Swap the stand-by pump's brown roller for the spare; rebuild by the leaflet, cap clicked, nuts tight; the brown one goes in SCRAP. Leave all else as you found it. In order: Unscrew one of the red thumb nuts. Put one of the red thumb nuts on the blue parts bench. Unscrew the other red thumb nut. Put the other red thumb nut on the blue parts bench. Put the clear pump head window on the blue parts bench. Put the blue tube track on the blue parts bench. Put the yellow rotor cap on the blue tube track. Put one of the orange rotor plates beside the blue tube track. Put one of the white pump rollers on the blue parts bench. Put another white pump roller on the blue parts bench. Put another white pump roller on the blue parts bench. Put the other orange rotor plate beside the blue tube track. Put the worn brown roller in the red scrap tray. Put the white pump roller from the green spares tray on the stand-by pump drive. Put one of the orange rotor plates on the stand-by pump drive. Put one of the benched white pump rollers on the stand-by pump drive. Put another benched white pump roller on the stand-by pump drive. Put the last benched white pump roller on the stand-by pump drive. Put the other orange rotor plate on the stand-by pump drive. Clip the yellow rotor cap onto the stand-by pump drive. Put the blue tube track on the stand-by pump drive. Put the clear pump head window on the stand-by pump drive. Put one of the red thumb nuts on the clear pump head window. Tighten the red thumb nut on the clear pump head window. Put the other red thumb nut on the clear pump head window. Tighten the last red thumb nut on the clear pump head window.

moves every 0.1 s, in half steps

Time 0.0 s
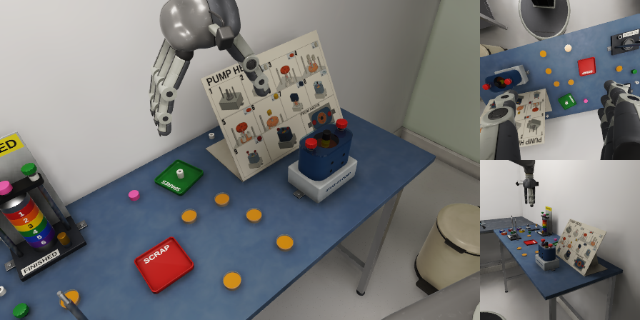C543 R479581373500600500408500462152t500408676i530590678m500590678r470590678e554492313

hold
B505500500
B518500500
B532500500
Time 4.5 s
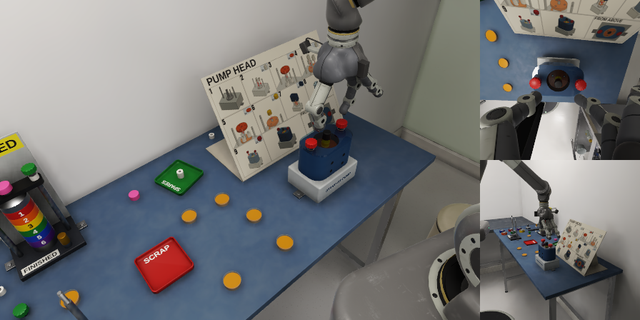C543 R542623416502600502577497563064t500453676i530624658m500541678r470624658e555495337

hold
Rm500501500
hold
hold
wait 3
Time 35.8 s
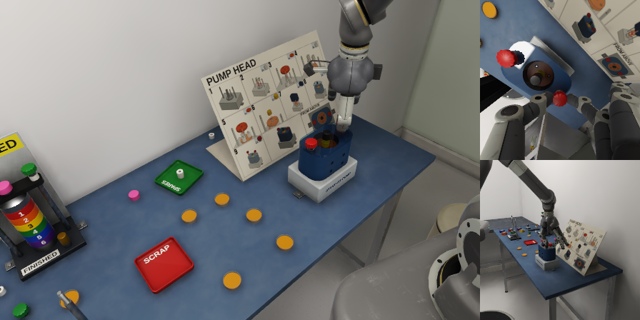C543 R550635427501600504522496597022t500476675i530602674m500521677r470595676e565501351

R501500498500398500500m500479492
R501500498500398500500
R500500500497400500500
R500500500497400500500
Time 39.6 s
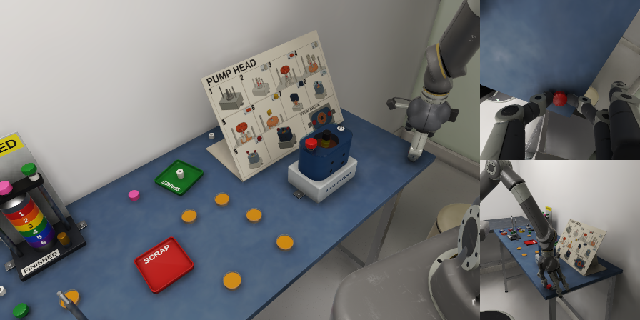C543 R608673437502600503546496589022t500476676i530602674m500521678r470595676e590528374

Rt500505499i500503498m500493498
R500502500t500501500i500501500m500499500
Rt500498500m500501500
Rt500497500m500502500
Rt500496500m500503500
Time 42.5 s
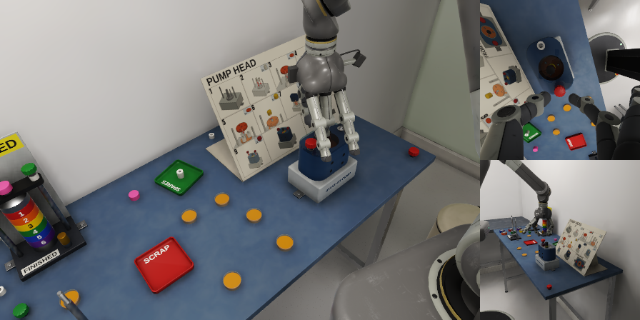C543 R529627409501600497524497403033t500471676i530625657m500527678r470624657e539497333

R492556494
R500544500
R500532500t500504500m500496500
R500518500t500505500m500495500
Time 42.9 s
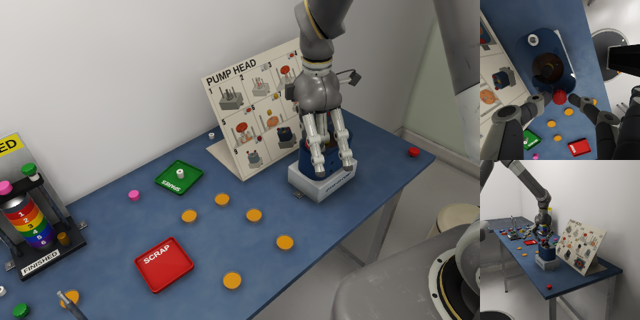C543 R529635409501600496522496403031t500471676i530625657m500526678r470624657e535500338

Rt500505500m500495500
Rt500505500m500496500
R501500498t500513495i500497503m500480492r500497503
Rt500525489i500493506m500461480r500493506
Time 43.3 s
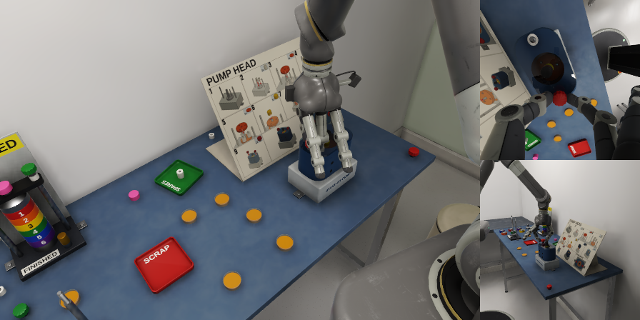C543 R529636409501600496523496403022t500476676i530623658m500521678r470623658e535500339

Rt500529486i500493506m500456475r500493506
Rt500526488i500492506m500461479r500492506
Rt500526489i500492506m500462480r500492506
R500498500500498500500t500524490i500492506m500464482r500492506
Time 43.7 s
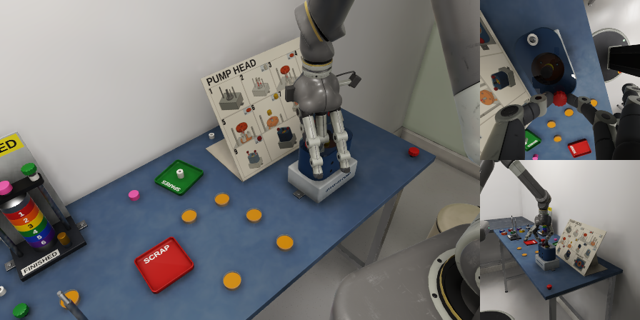C543 R529636409501600496523496403021t500476675i530613666m500520677r470613666e535500339

R500498500500484500500t500523490i500492505m500465483r500492505
R500498500500462500500i500492505m500466484r500492505
R501498498500428500500t500522491i500493504r500494504
R501498498502398501500i500493504m500467484r500493504e532492504
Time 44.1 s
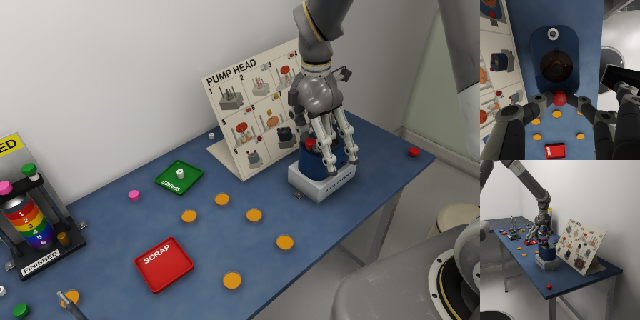C543 R529636409502600497560496420021t500476675i530604672m500520677r470605672e537500339

R501498498502386501500i500494503r500495502
R501498498500384500500i500495502r500498501
R500498500500386500500t500522491i500496502m500468485r500497501
R501498498500388500500t500520492i500496502m500470486r500496502
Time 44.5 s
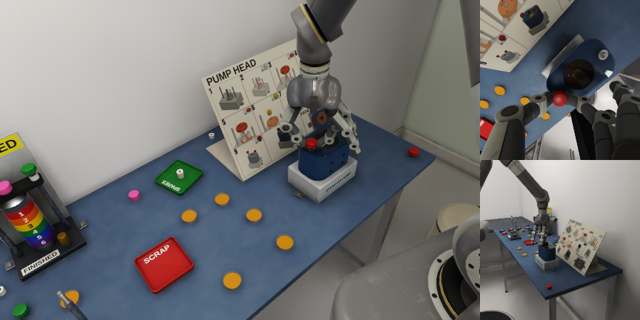C543 R529636409504600500600496496021t500476675i530598675m500521677r470599674e543498340

R501498498500390500500t500515494i500496502m500476490
R501498498500392500500t500512496m500481493r500496501
R501498498500394500500t500510497m500484495
R501500498499396502500t500510497m500485495
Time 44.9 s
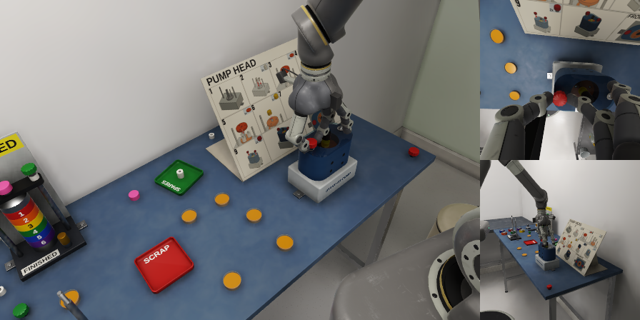C543 R529636409503600503570496571022t500476676i530595676m500521678r470594676e549497340

R501500498499396502500t500509497m500487495
R501500498500398500500t500507498m500488496
R501500498500398500500t500506498m500490497
R501500498500400500500
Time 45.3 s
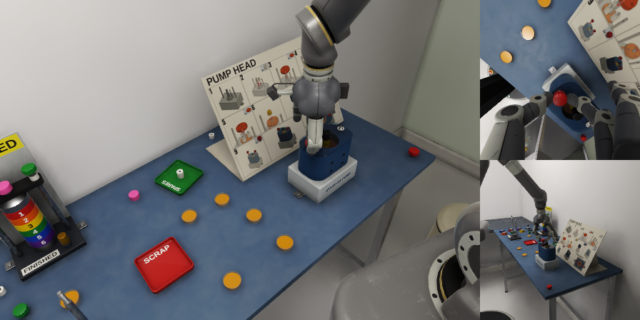C543 R529636409501600504508496600023t500476676i530595677m500521678r470594676e554497341

R501500498499400502500e534502511
R501500498497398500500m500490497
R502500501498400499500
R500500500500400500500
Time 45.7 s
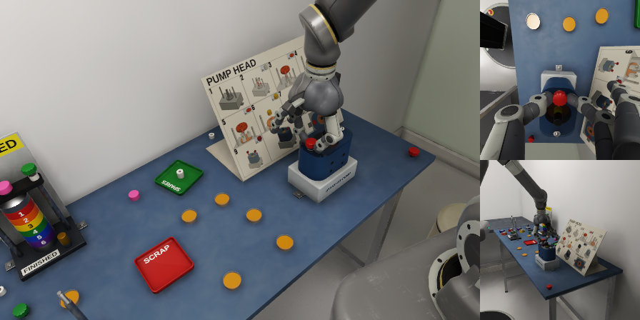C543 R529636409498600502429497570023t500476676i530595677m500522678r470594676e561497344

R501500498500398500500m500491497
R501500498500398500500t500505498
R500500500500400500500
R500500500500400500500t500506498m500489496
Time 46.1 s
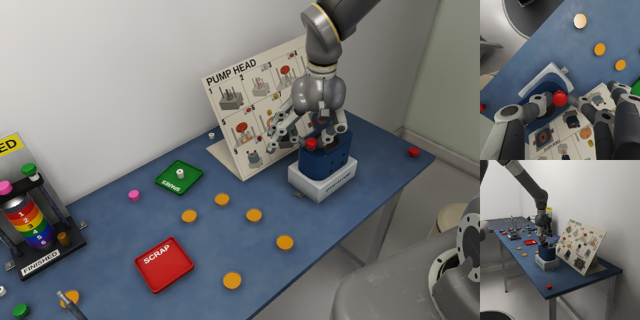C543 R529636409497600500400497499023t500475675i530595677m500522678r470594676e567499346

R500500500498398499500t500507498m500488496
R500500500498396499500
R501500498500416500500t500503499m500495499
R501500498500444500500t500499500m500501500e523508510
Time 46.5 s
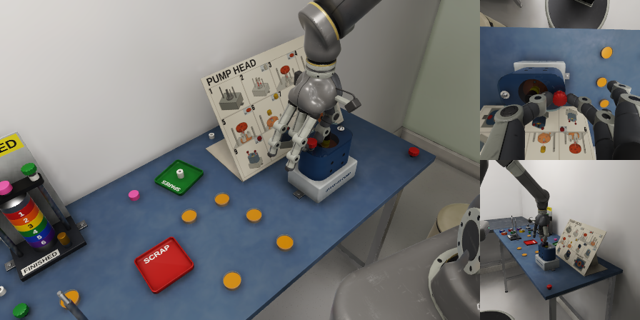C543 R529636409498600498423497436023t500475676i530595677m500522678r470594676e572501349

R501500498500484500500t500498500m500502500
R502500501500524500500t500497500m500503500
R500500500500562500500t500497500m500503500
R498500499500590500500t500498500i500502499m500503500r500502499
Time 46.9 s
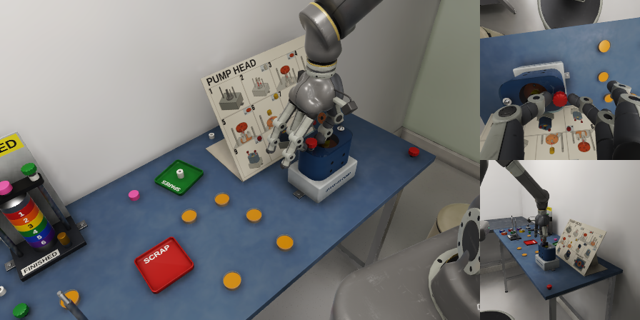C543 R529636409497600498413497451029t500472676i530595677m500525678r470594676e572501349

R500500500500602500500i500510495r500510495
R500498500500604500500i500517491r500519489
R500498500500602500500t500499500i500520488r500518490
R500500500500600500500i500515490r500514491
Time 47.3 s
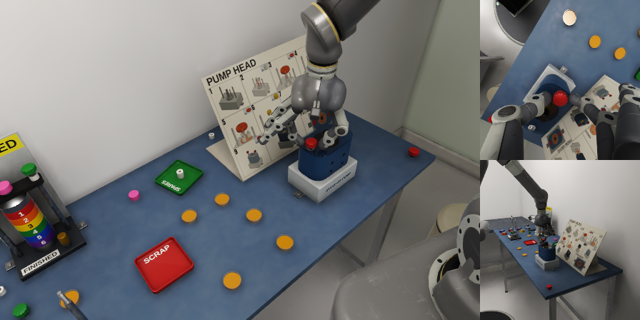C543 R529636409497600501404497528032t500472676i530611668m500527678r470611667e566498346

R500500500500600500500i500510492r500510493
R500500500500600500500i500507494r500509493
R498500499500602500500r500507494
R498500499500602500500
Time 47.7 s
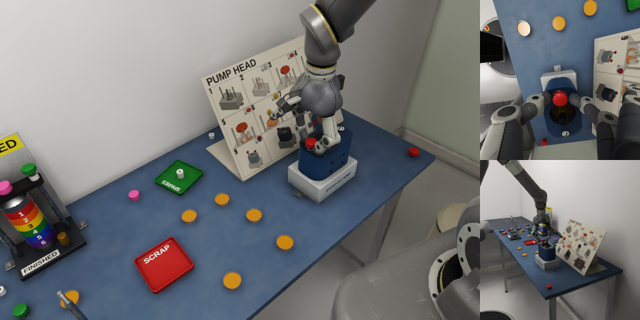C543 R529636409498600503452497587033t500471676i530619662m500527678r470622659e560497343

R500500500501600498500i500505496
R500500500501600498500i500505496r500501499
R498498499500600500500
R500498500500600500500
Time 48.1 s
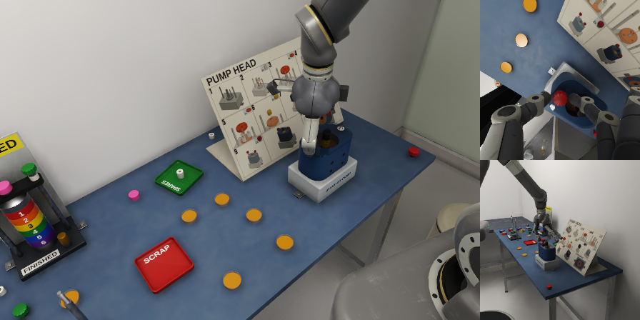C543 R529636409501600503527497596033t500471676i530623658m500527678r470624657e553497341

R500500500500602500500i500502498
R500500500500604500500
R500500500500606500500
R499500502500606500500
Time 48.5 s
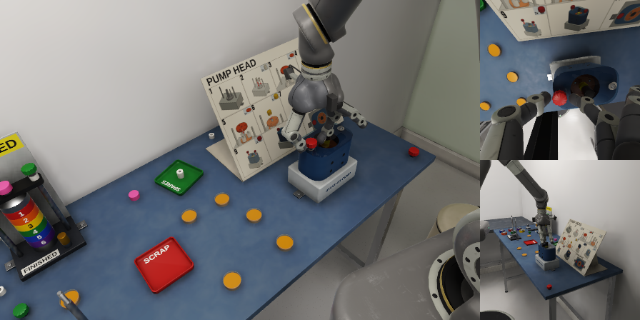C543 R529636409503600501588497547033t500471676i530623659m500527678r470624657e547497340

R499500502501606498500e480504500
R500500500501608498500
R500500500500612500500
R500500500500614500500
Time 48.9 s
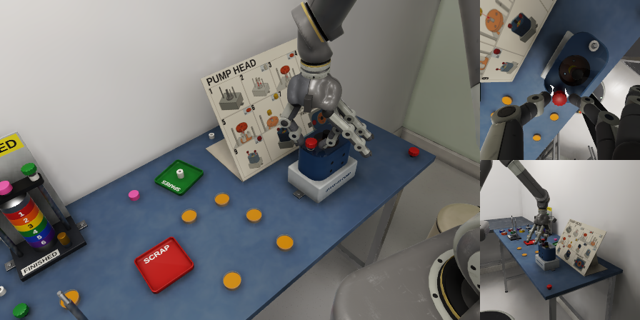C543 R529636409503600498589497455033t500471676i530623659m500527678r470624657e542498340

R500500500500614500500
R500500500500616500500t500501500i500502498m500499500
R502500501500596500500t500505500m500495500
R502500501500564500500
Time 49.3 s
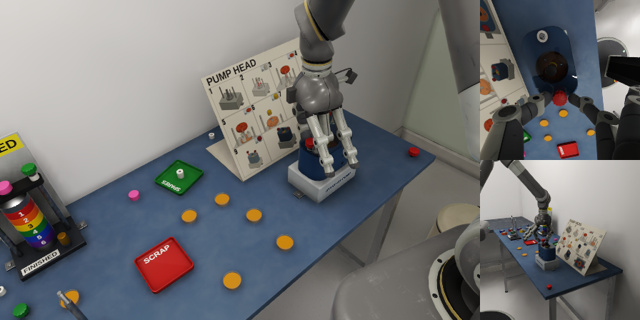C543 R529636409501600497532497405028t500473676i530622659m500525678r470624657e537500339

R500500500500524500500t500501500m500498499
R501500498500484500500t500509497i500500499m500485495r500497503
R501500498500442500500t500516494i500496503m500476490r500494505
R500500500500406500500t500520492i500493506m500471487r500492506
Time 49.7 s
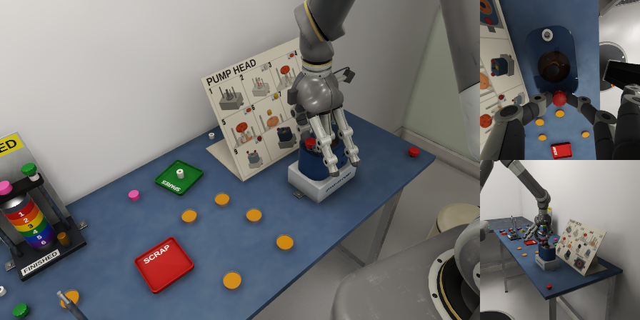C543 R529636409502600497553497415021t500476675i530616664m500520677r470620660e537500339

R500500500500388500500t500519493i500494505m500474489r500492506
R500498500500384500500t500517494i500495503m500475490r500492506
R500498500500384500500t500516494i500495503m500476490r500492505
R500500500500386500500m500477491r500492505
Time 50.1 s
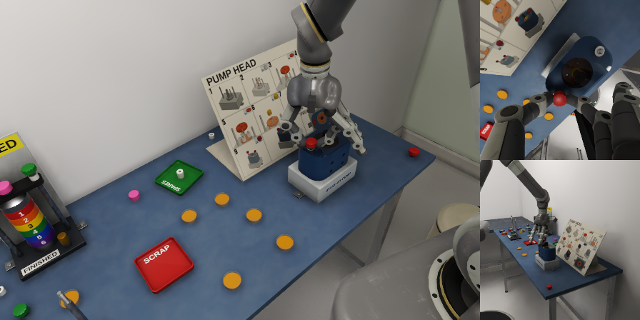C543 R529636409503600499597496477021t500476675i530607671m500520677r470612666e542498340

R500498497500390500500t500514495i500501499m500478491r500492505
R501498498500394500500m500479491r500493504e533494502
R501500498500394500500m500479492r500493504
R501498498499394502500r500493504
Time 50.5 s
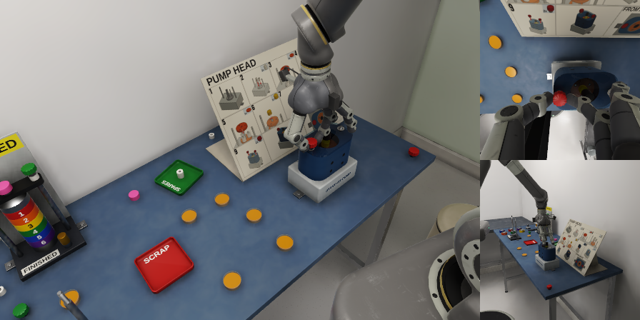C543 R529636409503600502576496565021t500476675i530603674m500520677r470602672e549497341

R501498498499396502500
R501500498500398500500m500480492r500494503
R501500498500398500500t500513496
R501498498499398502500
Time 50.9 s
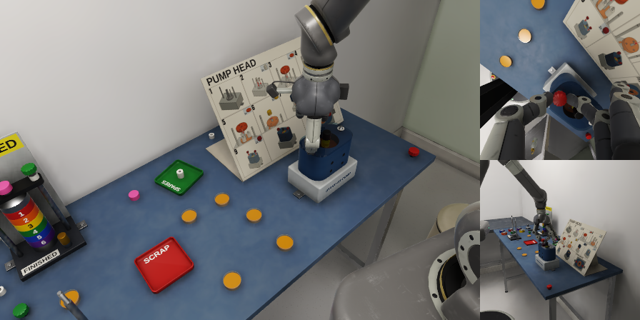C543 R529636409500600504506496600021t500476675i530603674m500521677r470596676e554497341

R501500498499400502500
R501500498500400500500t500512496m500481493
R501500498500400500500t500511496m500482493
R501500498500400500500m500483494
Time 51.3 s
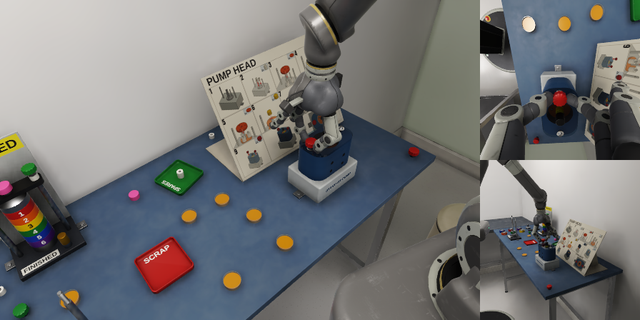C543 R529636409497600503435496575021t500476675i530603674m500521677r470595676e560497343

R503500500500398500500t500510497m500484494
R501500498498398499500
R501500498498400499500t500509497m500485495
R500500500500400500500
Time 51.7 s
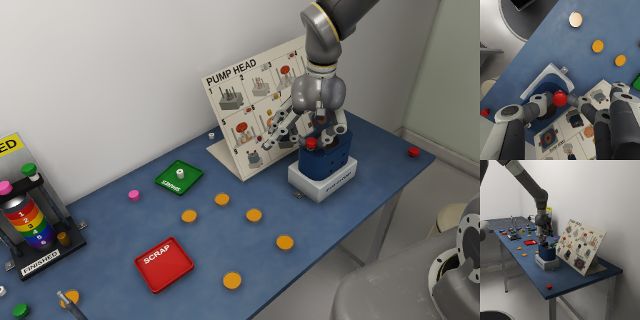C543 R529636409497600500400497507022t500476675i530603674m500521678r470595676e566498346

R500500500500398500500e534512518
R500500500500396500500m500486495
R502500501500406500500t500505499i500503498m500492498
R500500500500432500500t500501500i500501500m500499500
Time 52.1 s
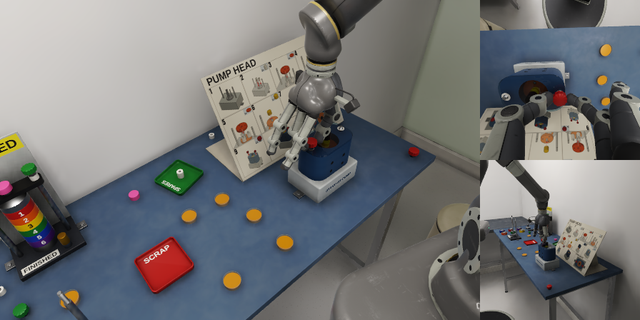C543 R529635409497600498421497439022t500476676i530602674m500521678r470595676e573501349

R500500500500460500500t500499500m500501500
Rt500497500m500502500
R500500500500498500500t500496500m500503500
Ri500499501
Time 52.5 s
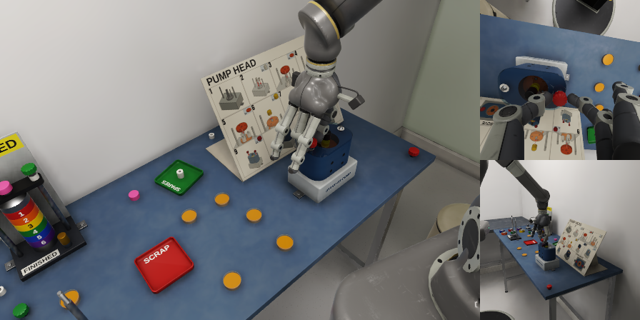C543 R529635409497600498429496430027t500473676i530603673m500524678r470595676e574501350

Rt500499500i500506496m500502500r500508496
R500500500500508500500t500499500i500512492m500502500r500519490
R500500500500524500500i500512491r500520488
R501500498500550500500i500516487r500518488
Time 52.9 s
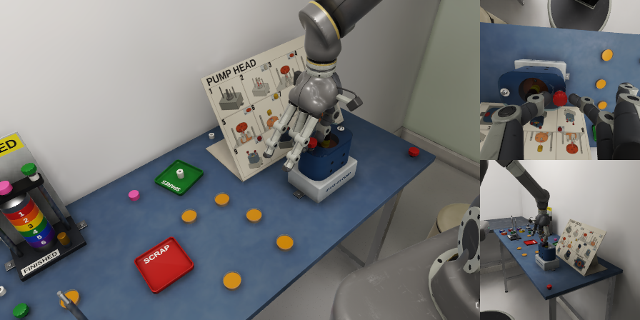C543 R529636409497600498420496440032t500471676i530611668m500526678r470613666e573501350

R501500498500580500500r500512491
R500500500500600500500i500511491r500508494
R500500500500602500500r500504497
R500500500500602500500i500507494
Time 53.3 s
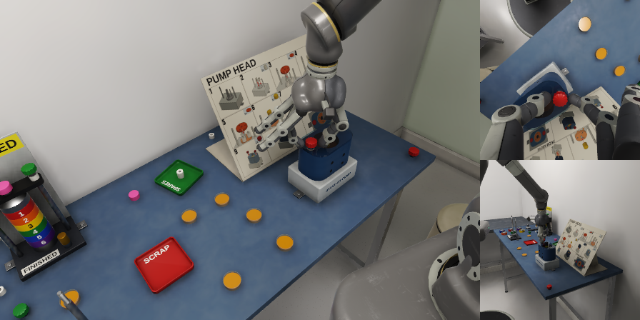C543 R529636409496600500401496510032t500471676i530619662m500527678r470623658e568499347

R500498500500602500500
R498498499500600500500i500505496r500501499
R498500499500600500500i500505496
R501500498500600500500i500503497
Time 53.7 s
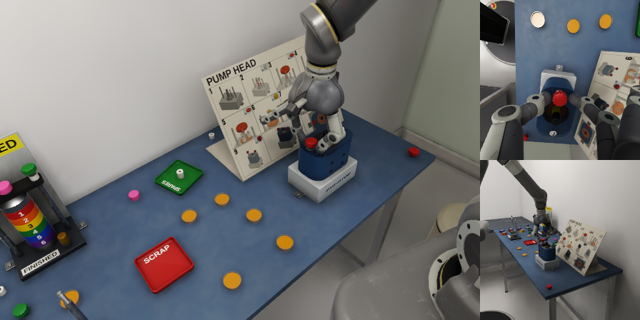C543 R529636409498600503437496577032t500471676i530624658m500527678r470624657e561497344

R501500498500600500500
R500500500500600500500i500502498
R499500502500602500500
R497500500500602500500
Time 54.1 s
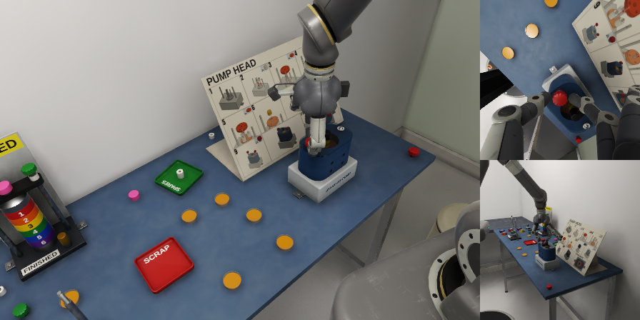C543 R529636409500600503510497599032t500471676i530622659m500527678r470624657e555497342

R498500499500600500500
R500498500500602500500
R500498500500604500500
R500500500498604499500e480504500
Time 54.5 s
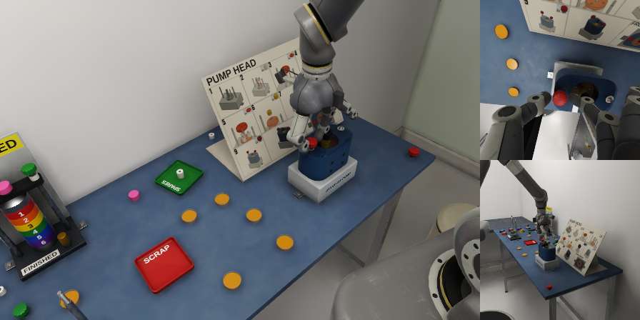C543 R529635409502600502578497562032t500471676i530623659m500527678r470625657e549497340

R500500500498604499500
R502500501501606498500
R500502500501608498500
R498502499500610500500
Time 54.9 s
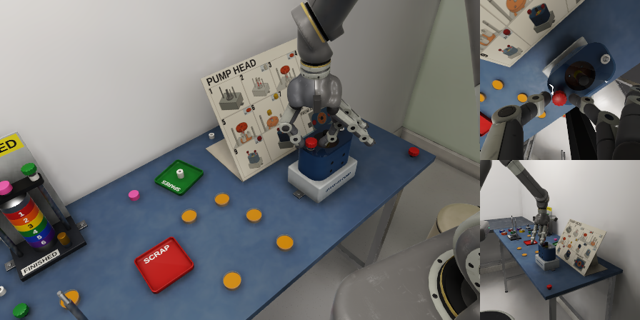C543 R529636409503600499599497484032t500471676i530623659m500527678r470625657e544498340

R500500500500610500500
R502498501500610500500
R500500500500612500500
R500500500500608500500t500505500i500502498m500495500
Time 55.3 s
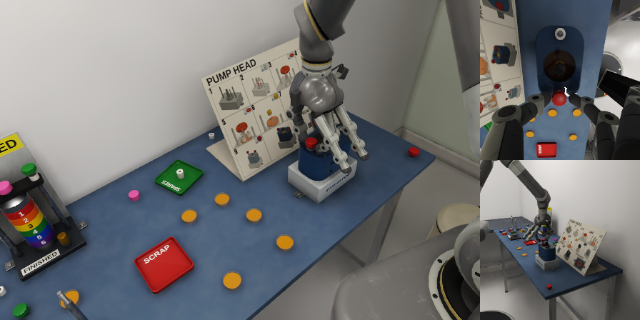C543 R529636409501600497552497415032t500471676i530623659m500527678r470625657e539499339

R499500502501580498500t500506499i500501499m500492498r500499501
R500500500501544498500t500518494i500498501m500473490r500495504
R501500498500504500500t500505498i500502498m500492497r500499500e505500504
R502500501500464500500t500512496i500500499m500483494r500495504e515496506
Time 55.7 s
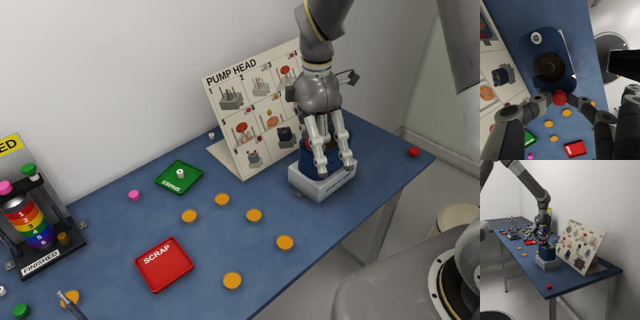C543 R529636409501600497532497405022t500475675i530619662m500521677r470621659e536500338

R502498501500424500500t500519493i500498502m500473488r500492506
R500498500500396500500i500494504r500492506
R500498500500386500500i500494504r500492506
R500498500500388500500t500516494i500494504m500476490r500492505
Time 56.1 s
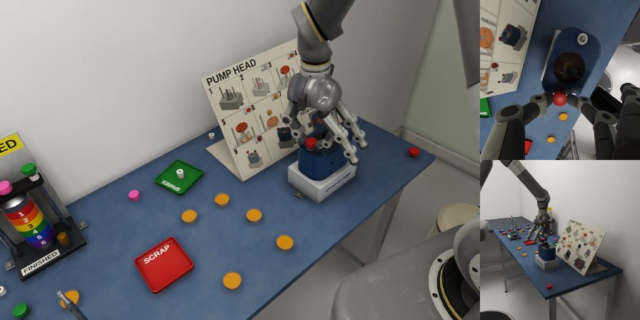C543 R529636409503600499589497455021t500476675i530612667m500521677r470612666e541499340

R500498500500388500500t500515494i500492505m500477491r500492505
R500498500500390500500t500514495i500492505m500479492r500492505
R501498498500392500500i500492505r500492505
R501498498500394500500t500513495i500493504m500480492r500492504
